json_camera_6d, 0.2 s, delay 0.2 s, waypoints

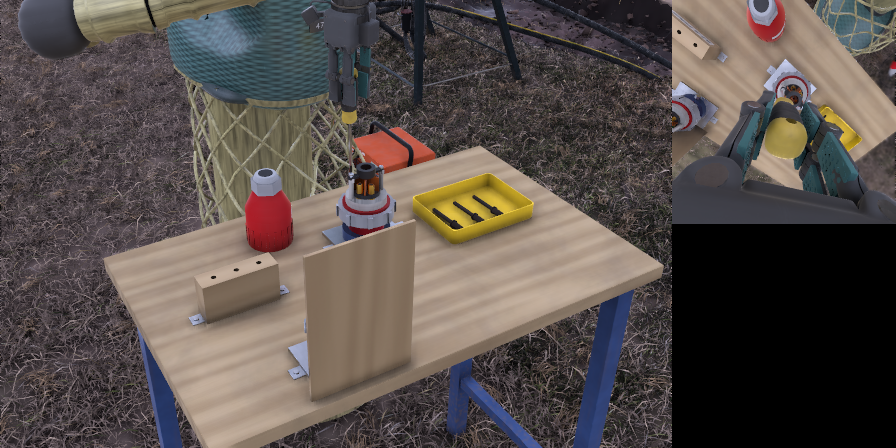R 24 -235 1443, 0 83 56, 59 -45 67, 31. Base. Camera 913, -2 -84 -54
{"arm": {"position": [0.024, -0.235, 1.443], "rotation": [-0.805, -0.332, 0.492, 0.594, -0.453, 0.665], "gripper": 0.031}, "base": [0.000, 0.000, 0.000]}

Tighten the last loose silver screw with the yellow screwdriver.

{"arm": {"position": [0.024, -0.230, 1.446], "rotation": [-0.752, -0.369, 0.546, 0.659, -0.426, 0.620], "gripper": 0.022}, "base": [0.000, 0.000, 0.000]}
